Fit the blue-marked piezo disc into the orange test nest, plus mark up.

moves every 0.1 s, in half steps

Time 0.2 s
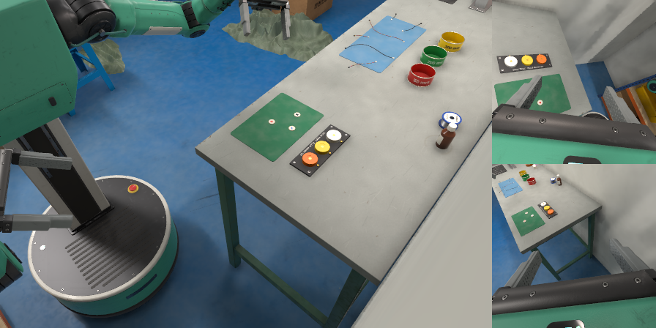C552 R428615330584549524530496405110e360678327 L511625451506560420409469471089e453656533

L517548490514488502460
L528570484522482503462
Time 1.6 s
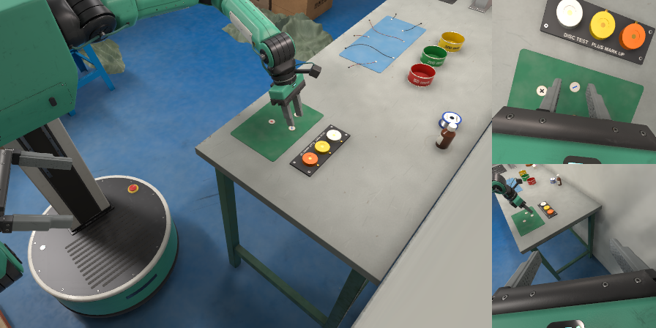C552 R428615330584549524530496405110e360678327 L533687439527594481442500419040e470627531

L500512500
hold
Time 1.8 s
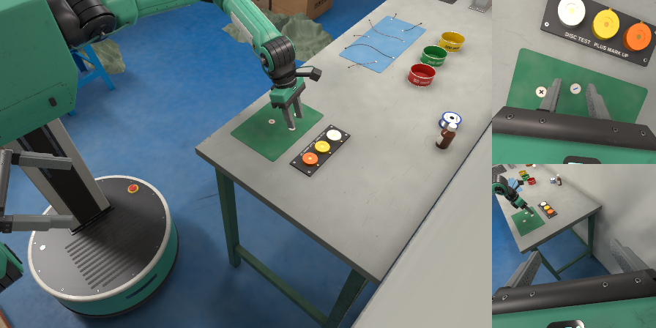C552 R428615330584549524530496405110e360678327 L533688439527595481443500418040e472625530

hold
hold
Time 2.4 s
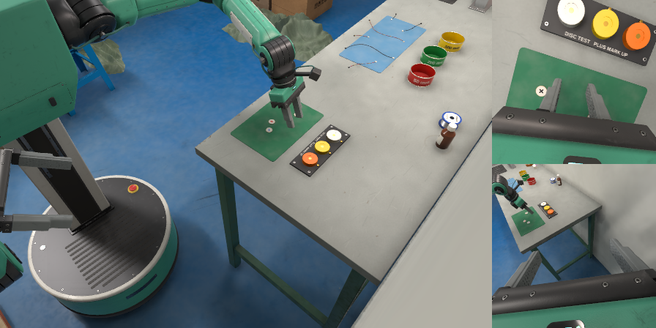C552 R428615330584549524530496405110e360678327 L532687439527595481442500418040e471625530

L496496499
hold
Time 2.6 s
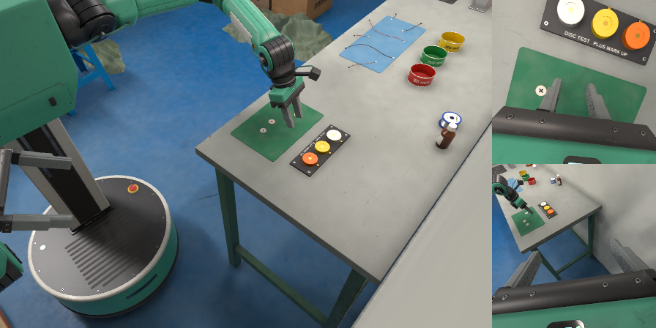C552 R428615330584549524530496405110e360678327 L532687439527595481442500418040e471625530

hold
L466490500500508500500e487514510
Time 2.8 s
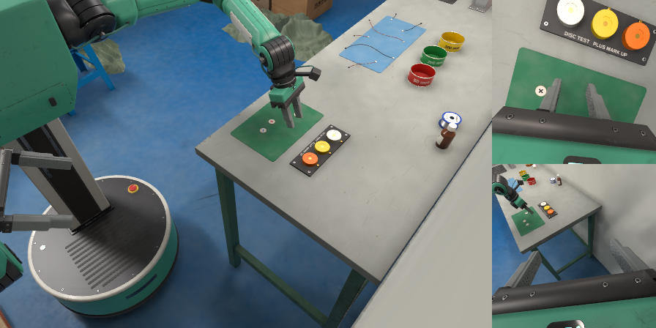C552 R428615330584549524530496405110e360678327 L532687439527595481442500419040e472625530

L434482497500518500500
L414482497500522500500
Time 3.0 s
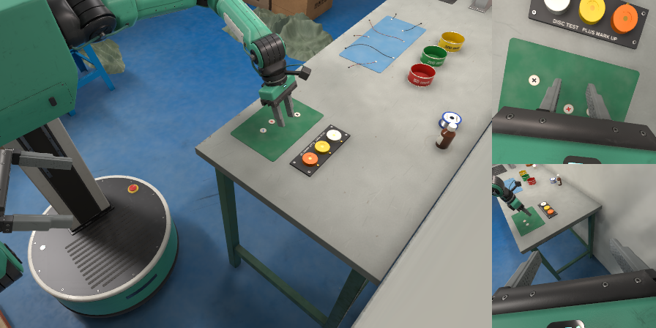C552 R428615330584549524530496405110e360678327 L524685439525594479436500423040e468630533

L412488494500522500500
L428504493500520500500
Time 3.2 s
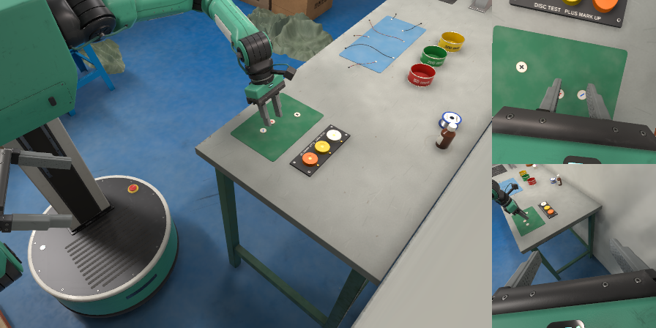C552 R428615330584549524530496405110e360678327 L515684438524594477430500429040e463635535

L452516494500516500500
L476514497
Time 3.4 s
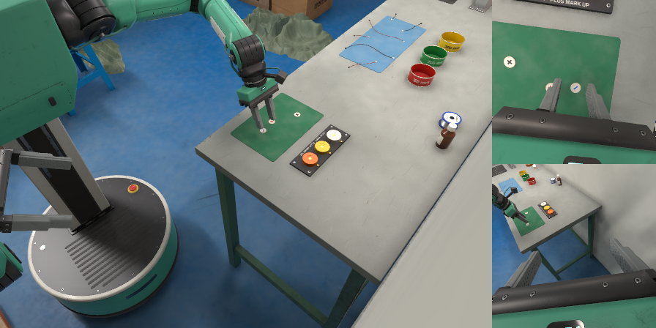C552 R428615330584549524530496405110e360678327 L511687437522594476426500432040e461637536

hold
L496498499
hold
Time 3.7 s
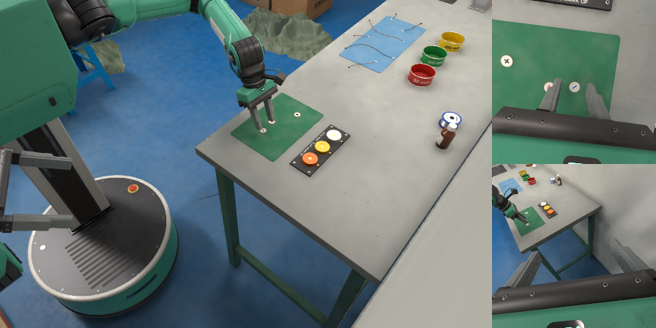C552 R428615330584549524530496405110e360678327 L510687437522594476426500432040e461637536

L496500499500500500490
L496510497
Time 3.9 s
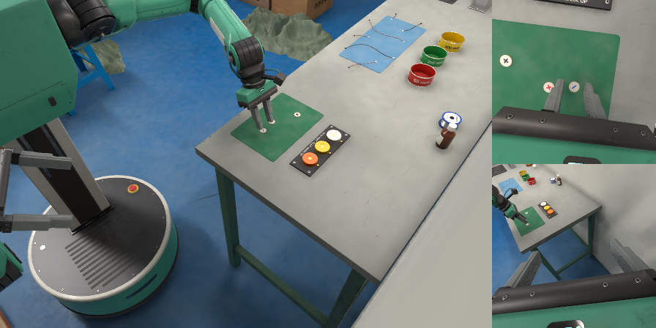C552 R428615330584549524530496405110e360678327 L510688437522595476426500432030e461637536

L497522494
L497524494
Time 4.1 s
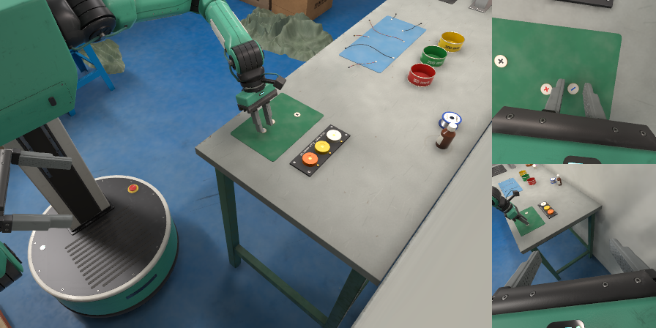C552 R428615330584549524530496405110e360678327 L510691436522595476426500432030e462637536

L496520497
L498514500
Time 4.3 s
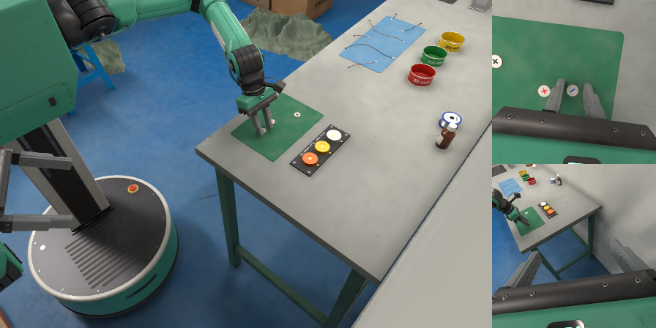C552 R428615330584549524530496405110e360678327 L510693436522595476426500432030e462637536

L498508500
hold
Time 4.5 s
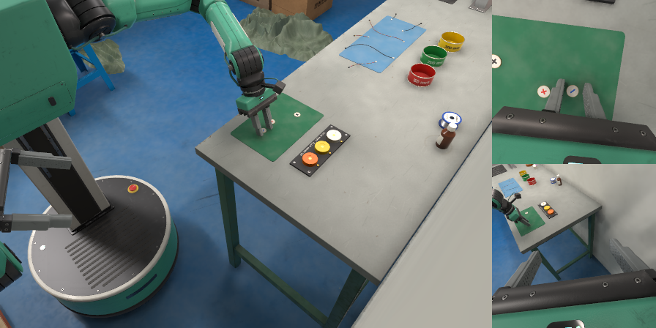C552 R428615330584549524530496405110e360678327 L510693436522594476426500432030e462636535

hold
L498502502500500500497
hold
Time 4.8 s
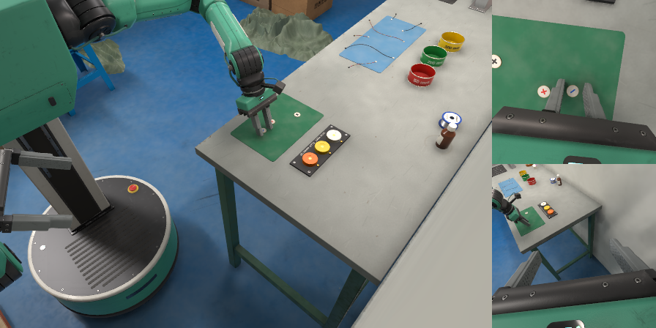C552 R428615330584549524530496405110e360678327 L510693436523594476426500432028e462637535

L498504500
L498504500500500500497
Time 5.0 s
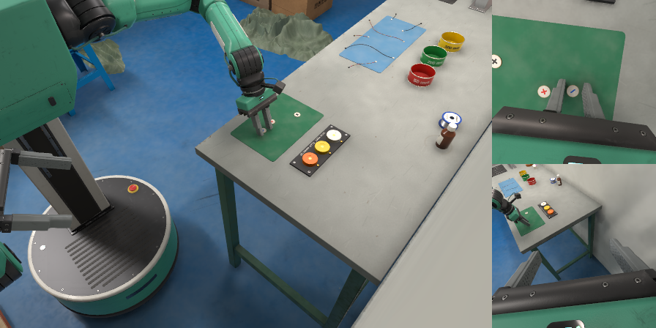C552 R428615330584549524530496405110e360678327 L510693436523594476426500432025e462637535

hold
L498504500500500502497
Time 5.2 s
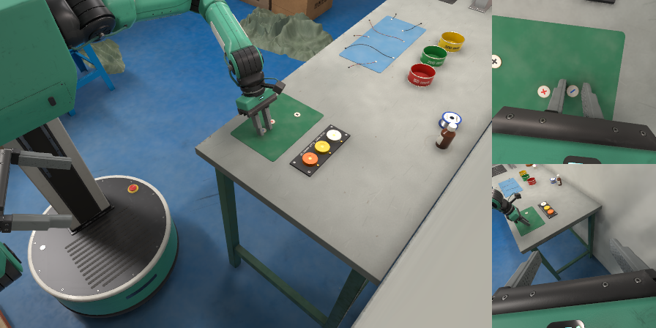C552 R428615330584549524530496405110e360678327 L510693436522594476426500432023e462636535

hold
L496504499500500500497
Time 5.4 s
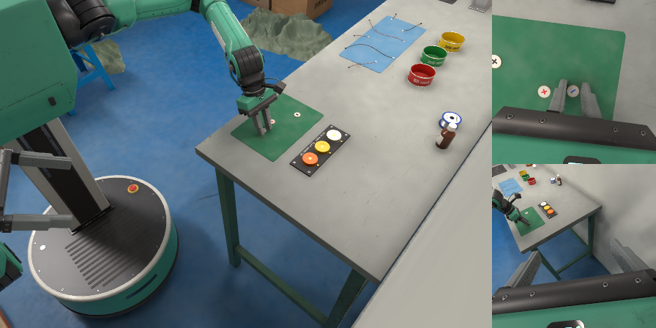C552 R428615330584549524530496405110e360678327 L510693436522595476426500432020e462636535

hold
hold
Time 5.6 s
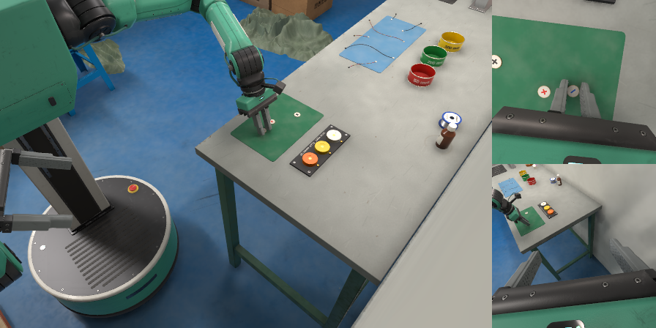C552 R428615330584549524530496405110e360678327 L510693436522595476426500432020e462636535

L496504499500500500497
hold
hold
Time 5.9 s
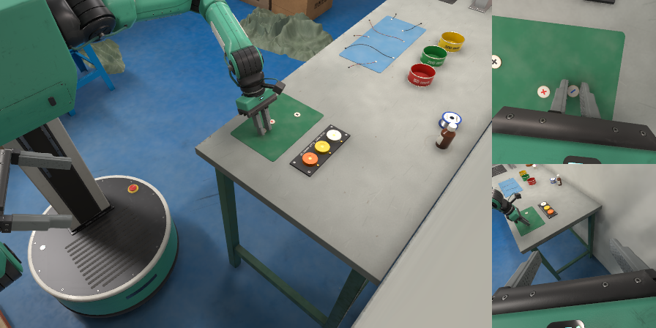C552 R428615330584549524530496405110e360678327 L510693436523594476426501432019e462636535

hold
R511504491502498498460 L496488499495498507500
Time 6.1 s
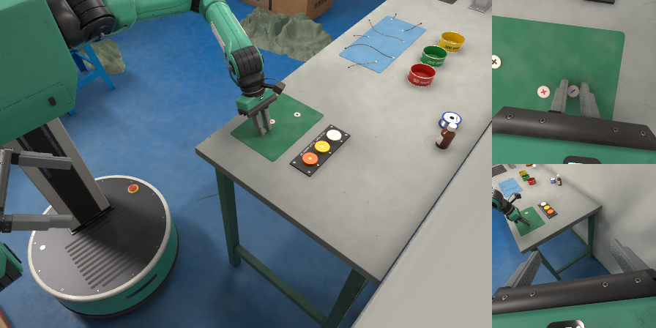C552 R428615330584549524530496405110e360678327 L510693436522595476426500432019e462636535

R526510485507496495460 L496472497488498513500
R541516491509492493460 L497456494481496520500e489514505
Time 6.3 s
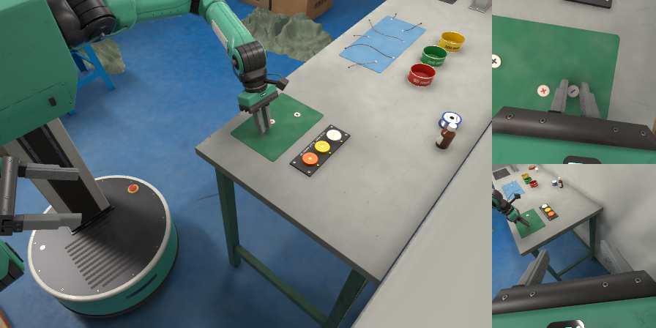C552 R432617328584546528532499405072e360679328 L510690435516594471427492432019e461638536

R550516503511492493460 L495452489477494525500e492514501
R558518520511490491461 L496454487474492529500e494518497
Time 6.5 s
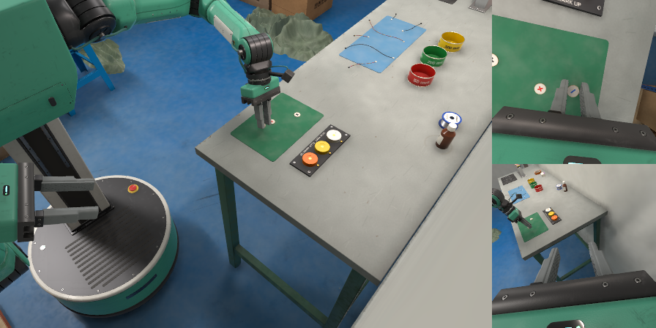C552 R439619329584543533535502406036e361680331 L510685434507592463431478431019e460640536

R558518532511490489500 L494456483474492529500e497518496
R557514542513490490500 L492458481474494527500e499518494
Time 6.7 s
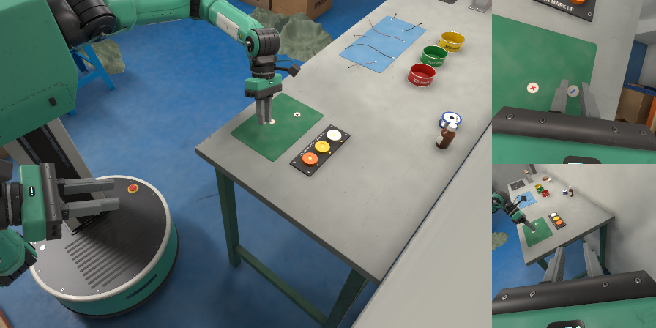C552 R445621333584539538539505408030e363682335 L509680432499589454436464432019e459642536

R554512548513490492500 L492456481474494527500e501516492
R551512553513490492500 L493458479474494529500e501516492
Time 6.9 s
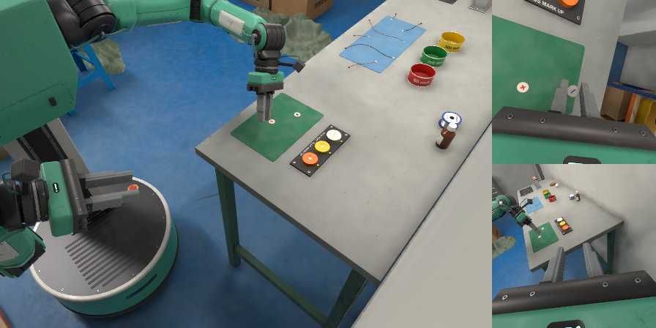C552 R452623339584534543543508410030e365683340 L509676430491583446442451435019e459644535

R549512555513490490500 L491460477472492529500e501516490
R547510555513490490500e501510526 L491462477472492529500e501518490
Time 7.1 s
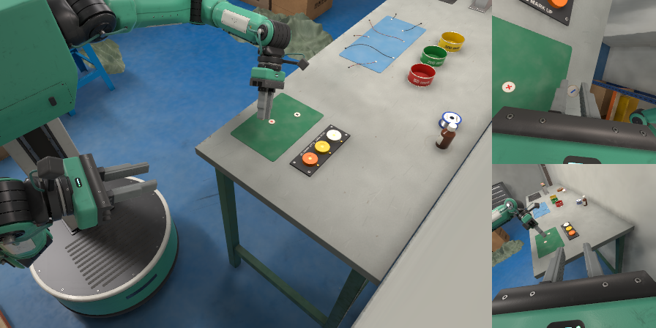C552 R458624345583528548547511412030e367684346 L508672428484576437450439439019e459646534

R545510556513490492500e498508514 L491462477474494527500e502520488
R543510556513490492500e502508518 L489462474474494527500
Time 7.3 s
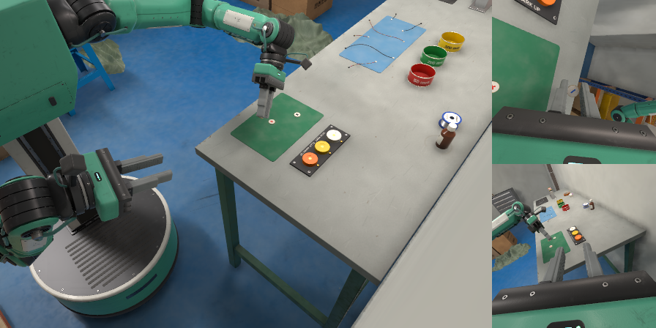C552 R463626351582524552551514415030e366685348 L507668425478568430458428444019e459648533

R542510560513488490500e500506514 L489462474474492529500
R542508562513488490500e499504508 L489462474474492529500
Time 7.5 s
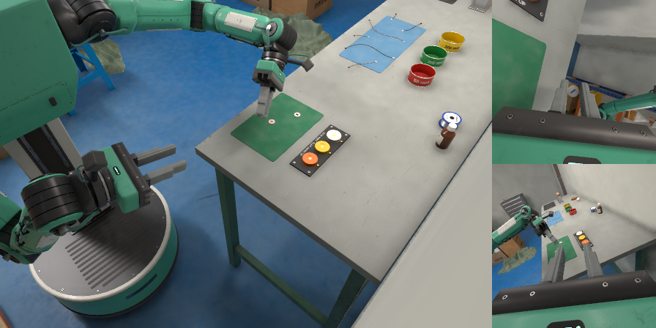C552 R468627358580518557555516418030e366686349 L506664422473558423468419451019e459651532

R542510560513490490500e496502499 L489462474474494529500
R541510560513490492500e495500489 L490464472474494527500
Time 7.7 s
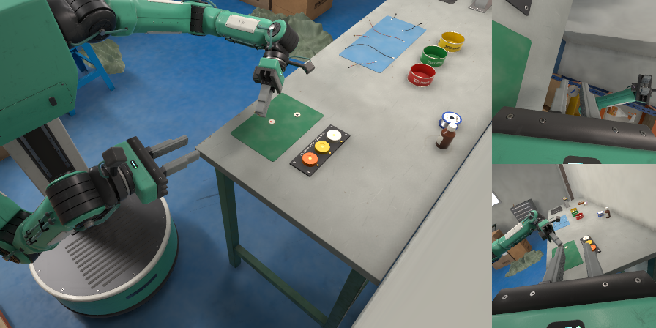C552 R473628364578513561559518421030e366686350 L505660419469547417478412458019e458654530

R539510560513490492500e502498498 L490464472474492527500
R538510562515490490500e506496503 L490464472472492529500
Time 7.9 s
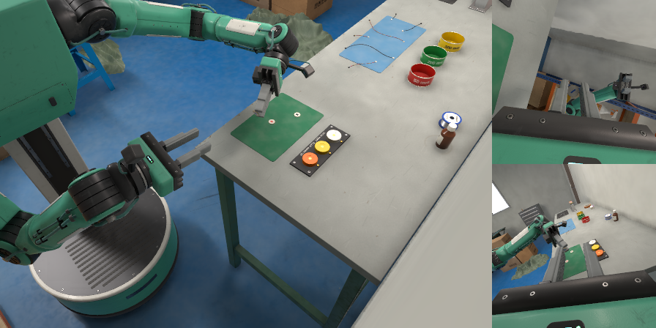C552 R478629371576507564562520424030e366686349 L504656416467536412489407466019e457658529

R538508564515490490500e507492495 L490466472472494529500
R540510562513490492500e511486489 L488466470474494529500
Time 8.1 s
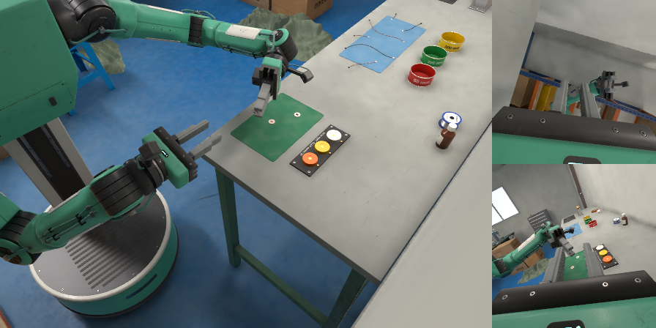C552 R482630378574501568566522428030e367685349 L504653413466522409500403476019e456662526

R539510560513488492500e515484490 L488466470474492529500
R537512559513490490500e517484494 L488466472474492527500
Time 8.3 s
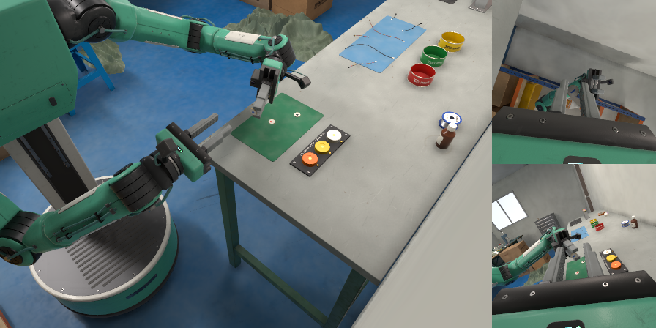C552 R487632384571495571570523432030e368683348 L503650410467510406511402485019e455667524

R535512557511490491500e520482499 L488464472474494527500
R528510550509492493500e522482503 L488464470474494529500
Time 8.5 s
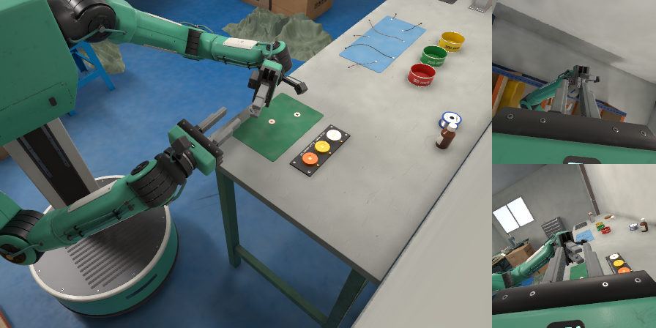C552 R491633390568490573573524436030e370682347 L501646407469498405522403495019e453671521

R523508541509494493500e519486507 L488466470472492529500
R516506530507494495500e515490510 L486470472475492525500
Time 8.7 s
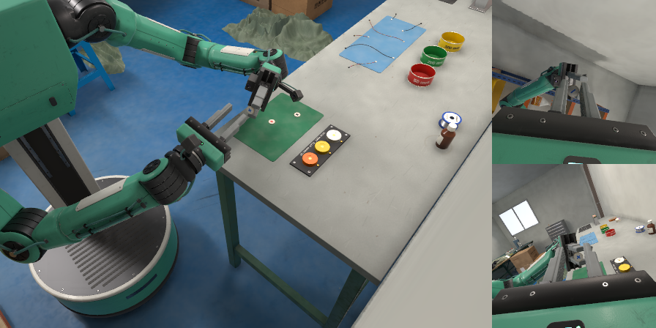C552 R494634395566486574575524438030e372680348 L500643404472485405532405505019e451677517

R511506524504496497500e513492512 L487472476479494521500
R504502513e507496507 L492482485488496515500
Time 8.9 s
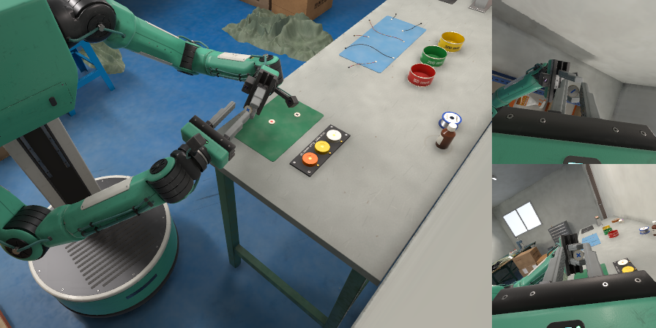C552 R495635397565485575576524439030e373679349 L499640401475477406539409512019e448681514

Re504498503
hold
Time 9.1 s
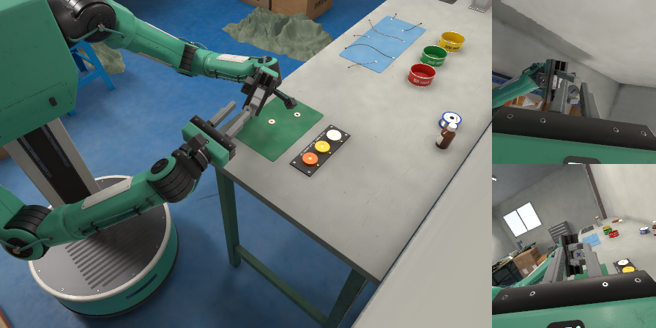C552 R495635397565484574576524439030e374679349 L499640401476476406540409513019e447682513

L498498502
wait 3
R494496499 L498498502
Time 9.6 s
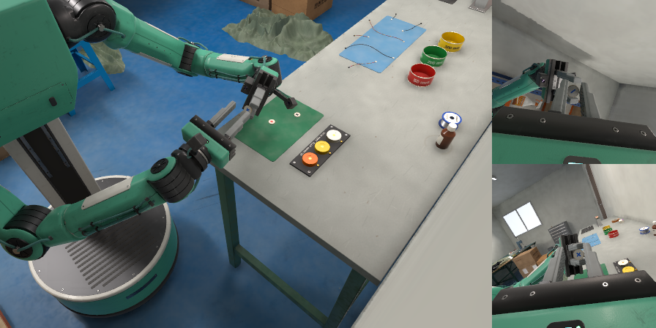C552 R495635397565485574576524439030e373679349 L499640401476476406540409513019e447682513

hold
hold
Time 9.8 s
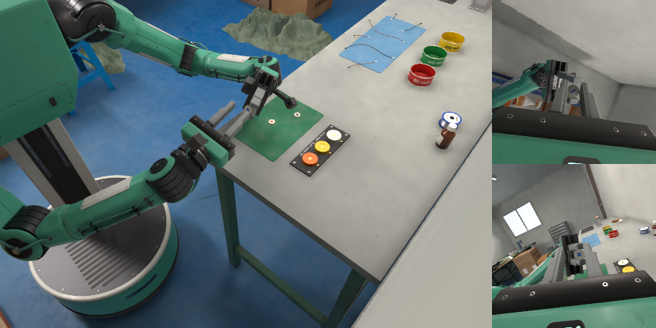C552 R495635397565485574576524439030e373679349 L500640401476476406540409513019e447682513

hold
R507504509e506490497
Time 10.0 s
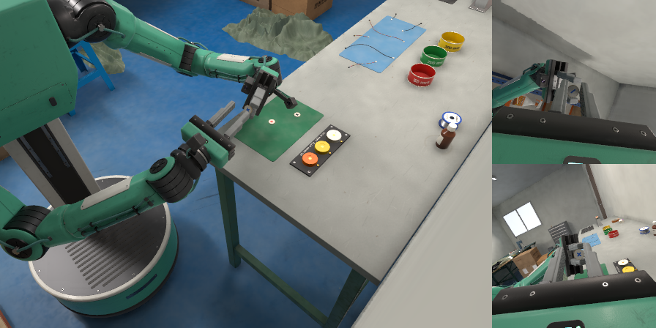C552 R495635397565485574576524439030e373679349 L500640401476476406540409513019e447682513

R514510516e513484492 L496498499
R516510516e513484494
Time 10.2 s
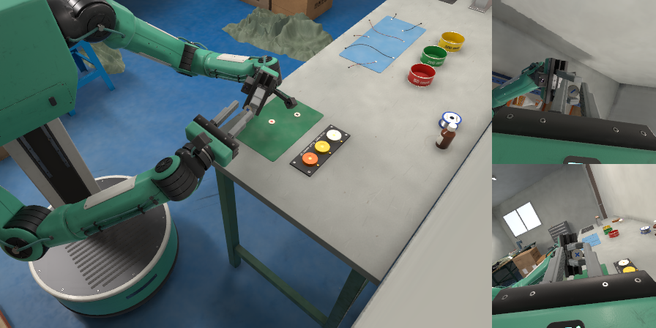C552 R497637399565485575576524439030e374678348 L499640401476476406540409513019e447682513

R512508514e512488498
R507504511e508490497
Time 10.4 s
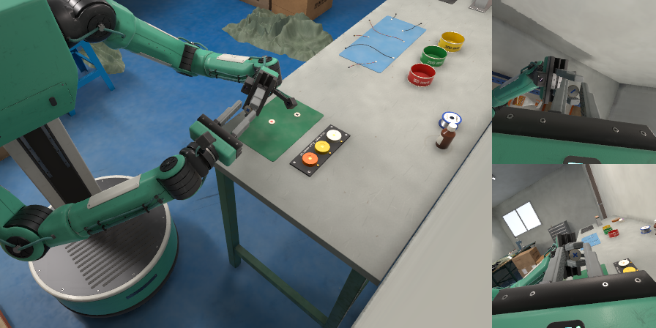C552 R499638400565485575576524439030e375677347 L499640401476476406540409513019e447682513

R501500506e505490495
Re503492494
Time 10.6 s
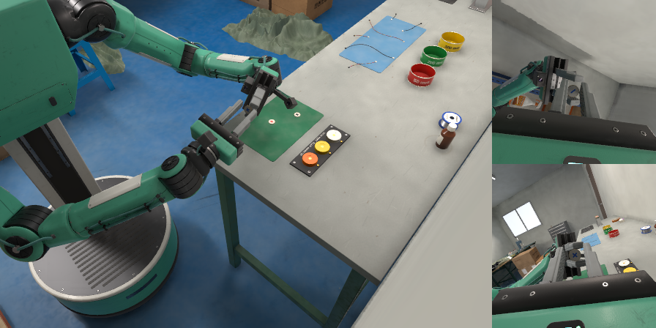C552 R499638401565484575576524439030e376676347 L499640401476476406540409513019e447682513

hold
hold
hold
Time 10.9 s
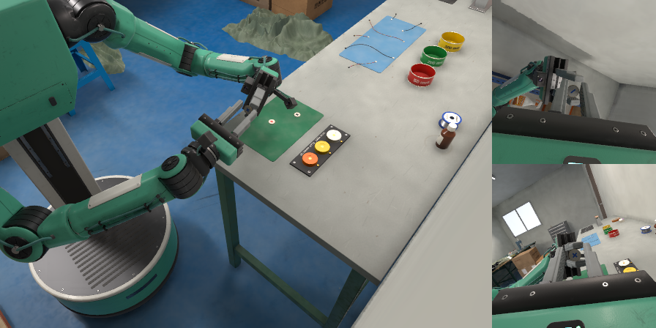C552 R499638401565485574576524439030e376676346 L499640401476476406540409513019e447682513

R496498501500500500497
hold
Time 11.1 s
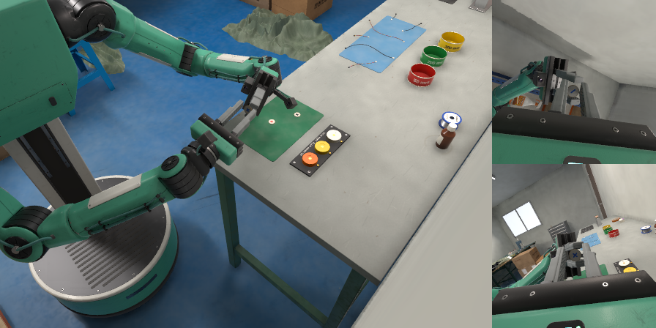C552 R499638401565485575576524439027e376676346 L499640401476476406540409513019e447682513

R498498500500500500497
hold
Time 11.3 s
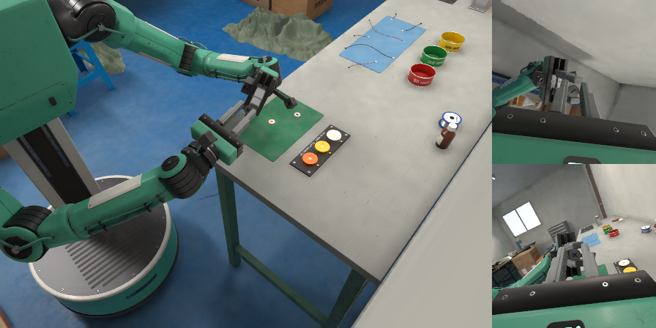C552 R499638401565485575576524439024e376676346 L499640401476476406540409513019e447682513

R496496501500500498497
hold
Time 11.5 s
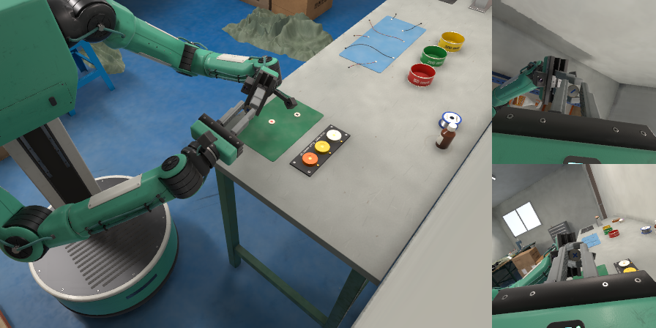C552 R499638401565484574576524439021e376676346 L499640401476476406540409513019e447682513

R496498499500500500497
hold
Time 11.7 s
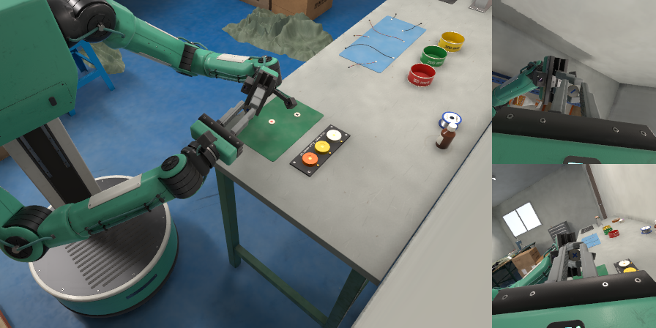C552 R499638401565484574576524439020e376676346 L499640401476476406540409513019e447682513

hold
hold
L498498500500500500521
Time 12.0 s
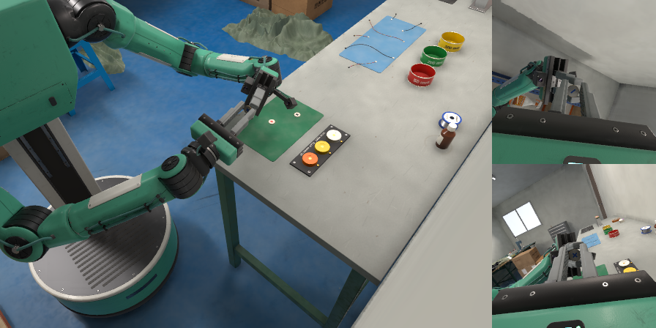C552 R499638401565484574576524439019e376676346 L499640401476476406540409513019e447682513

hold
hold
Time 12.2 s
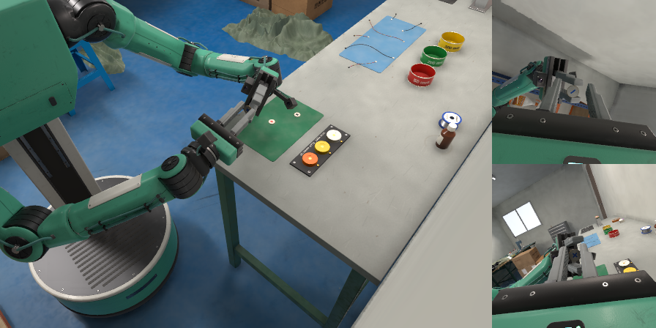C552 R499638401565484574576524439019e376676346 L500640401476476406540409513040e447682513

hold
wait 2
R487506494496500503500 L506504515501502496500
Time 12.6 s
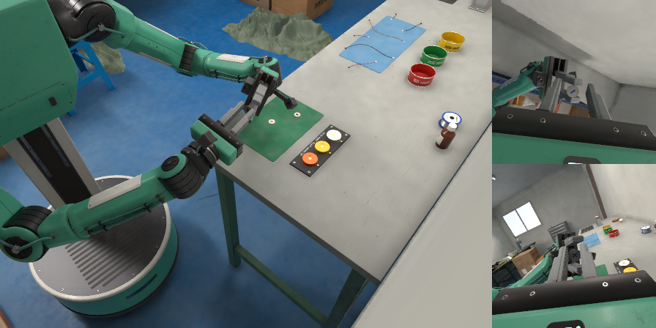C552 R499638401565484575576524439019e376676346 L500640401476476406540409513040e447682513

R477518489487500506500 L516512530505502493500
R473536494478500511500 L523516541512504483500
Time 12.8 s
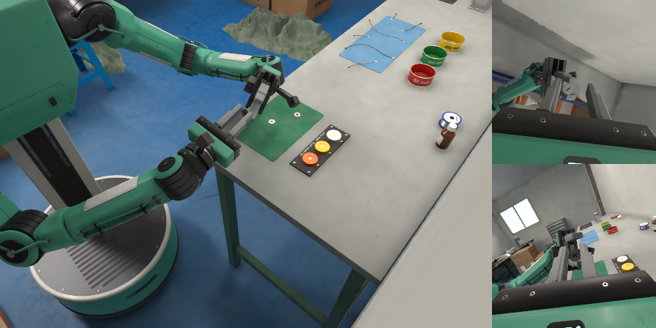C552 R497640400565489575575524438019e374675342 L502642404475478406538408511040e448681514

R473552505472498516500 L526520548517506476500
R478560513467498518500 L528524550520508474500
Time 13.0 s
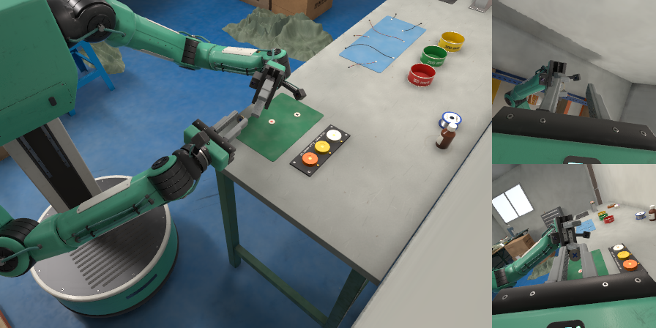C552 R494646400565501576574522436019e372673336 L505644409471486405530405505040e450677517

R482562516467500518500 L528524548522508473500
R484564518467500520500e509458461 L528526548522508473500
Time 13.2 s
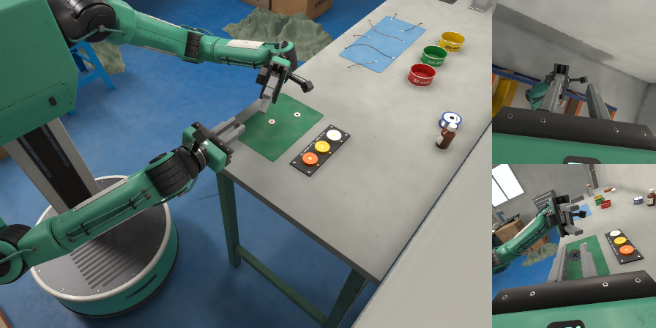C552 R493652402565515575573518434019e372670331 L508647414468497405520402496040e453672520

R486564516467500520500e514456468 L526526548522508473500
R488562517467500518500 L524528546522508473500
